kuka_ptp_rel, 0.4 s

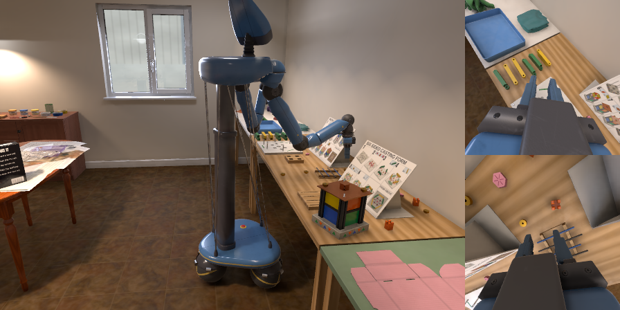R joints 10 26 94 0 -114 28, 581 -307 932, 11 -2 -99, -61 -79 -5, 42. L joints 30 20 142 0 -112 0, 481 448 1155, 66 38 -65, 50 -87 0, 26. Torso joints 675. Base. Camera -757 -1711 1523, 35 88 -31, 93 -37 1

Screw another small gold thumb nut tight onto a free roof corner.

R: PTP_REL {A1 -5.04, A2 7.68, A3 -22.33, A4 -0.10, A5 9.26, A6 -18.63}
L: PTP_REL {A1 0.02, A2 -0.01, A3 0.24, A4 0.02, A5 -0.17, A6 0.00}
